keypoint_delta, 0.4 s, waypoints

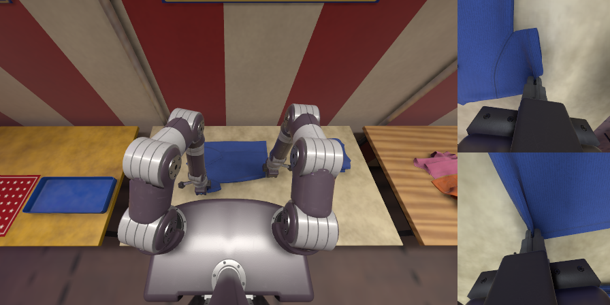R 222 893 366, 0 100 1, 1 -1 100, 4. L -133 879 271, -1 100 -1, 1 -1 -100, 4. Base. Head 0 60. Camera 913, 0 87 50, 100 0 0

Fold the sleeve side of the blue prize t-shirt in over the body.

R500489505500501495500501504 L500464518499500495499500504 B500500500
